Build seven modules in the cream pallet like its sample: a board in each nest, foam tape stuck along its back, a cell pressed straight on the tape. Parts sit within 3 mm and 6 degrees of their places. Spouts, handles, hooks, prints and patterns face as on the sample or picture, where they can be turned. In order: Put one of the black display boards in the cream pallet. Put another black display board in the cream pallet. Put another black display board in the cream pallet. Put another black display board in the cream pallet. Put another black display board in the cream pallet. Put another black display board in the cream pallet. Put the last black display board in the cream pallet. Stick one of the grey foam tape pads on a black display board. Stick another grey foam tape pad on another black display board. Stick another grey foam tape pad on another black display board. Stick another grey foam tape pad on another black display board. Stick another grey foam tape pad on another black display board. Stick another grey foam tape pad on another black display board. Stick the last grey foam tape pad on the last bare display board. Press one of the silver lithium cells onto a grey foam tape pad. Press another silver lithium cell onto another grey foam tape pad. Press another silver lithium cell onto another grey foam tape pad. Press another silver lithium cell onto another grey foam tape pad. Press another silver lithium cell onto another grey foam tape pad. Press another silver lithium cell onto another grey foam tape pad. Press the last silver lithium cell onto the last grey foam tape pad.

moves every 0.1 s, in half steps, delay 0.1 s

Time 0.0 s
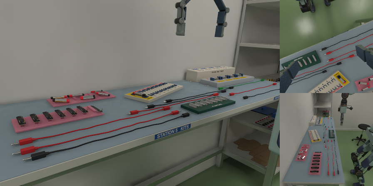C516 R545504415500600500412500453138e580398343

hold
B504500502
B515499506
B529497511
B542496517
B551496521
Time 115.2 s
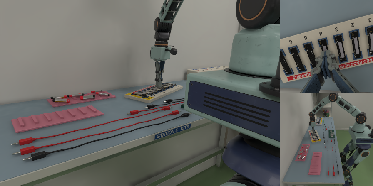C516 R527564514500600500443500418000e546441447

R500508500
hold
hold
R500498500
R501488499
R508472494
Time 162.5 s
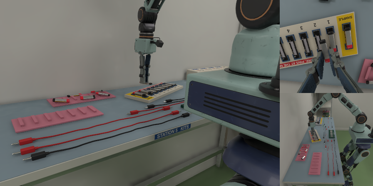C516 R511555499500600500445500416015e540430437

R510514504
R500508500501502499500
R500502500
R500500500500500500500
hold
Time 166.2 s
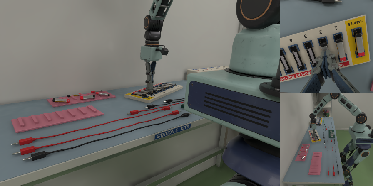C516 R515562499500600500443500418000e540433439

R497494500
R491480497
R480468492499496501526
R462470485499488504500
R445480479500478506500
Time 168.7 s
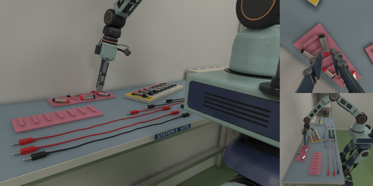C516 R460559479478598499524504403026e529437437

R504498501
R510496504497500500500
R513492507493500499500
R514490508491498497500
R514492508491498497500
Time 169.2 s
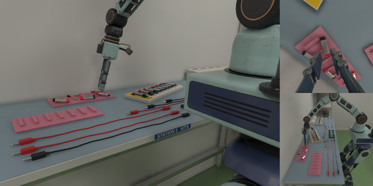C516 R463558480479598495524500403026e532437438

R516496507490498499500
R510504504
R504510501
hold
R499502501
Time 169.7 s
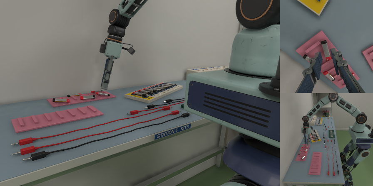C516 R465558481480597490525495403026e533440441

hold
R500502500
hold
R493498499499500499500
R484496496
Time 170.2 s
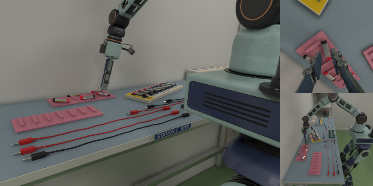C516 R464558481480598490525495403026e532440441

R473494493496498499500
R469494492494498500500
R477502495494500500500
R490510499
hold
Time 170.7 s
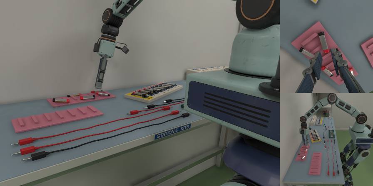C516 R458558480481597486526491404026e529444441

R500502500
hold
hold
R499508499
R497516497
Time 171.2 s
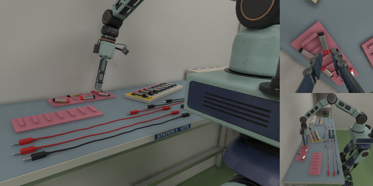C516 R458560479481597486526491404026e529445441

R497520497
R496518499501500501500
R496514499
R497510497
hold
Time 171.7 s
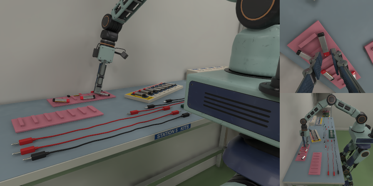C516 R457564479480597487526492404026e528447442

hold
R501500501500500500486
hold
R500500500
hold
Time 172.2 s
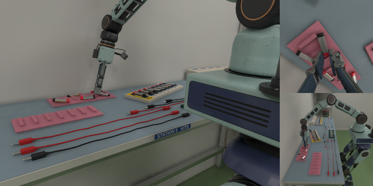C516 R457564479480597487526492404015e528447442

hold
R500500500500500500495
R500498500
R500492500
R501484501
R509474503
R518466510499504499500
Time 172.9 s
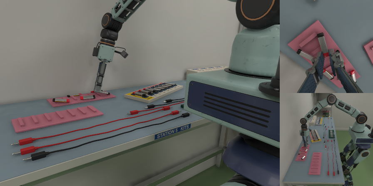C516 R459560479480597487525492404015e529445441

R538468521499512496500
R557472533500522492500
R568482539498526490500
R573486540500530489500
R574492542500532489500
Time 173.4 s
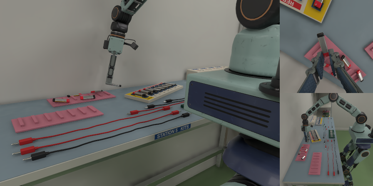C516 R473554488485598490505490401015e535438440

R567494537500532489500
R567496537500532489500
R567496537503532489500
R568498536503532489500
R565500536504530490500
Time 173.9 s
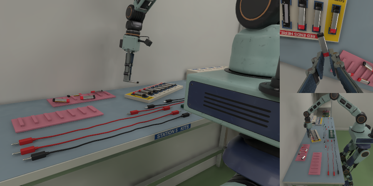C516 R494553499493600495471493404015e539435440

R568502539504530490500
R570504540503532491500
R567508537503528491500
R561510535504524493500
R548512528504520496500
